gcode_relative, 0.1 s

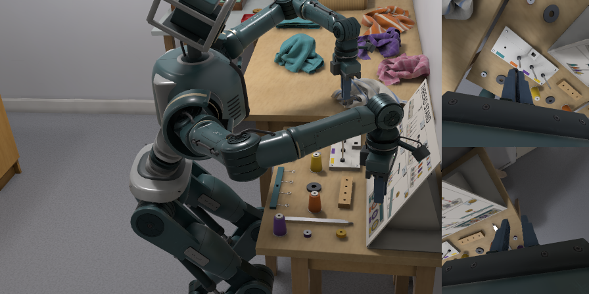R 478 -419 203, 1 0 -100, -33 -94 -1, 22. L 453 139 172, 0 0 -100, 29 -96 0, 4. Base. Camera 290 -1539 1021, -12 85 -52, 99 8 -9

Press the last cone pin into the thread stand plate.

T2 G91 G1 X1.3 Y9.2 Z-12.5 A0.2 B0.1 C-2.2 S0.0
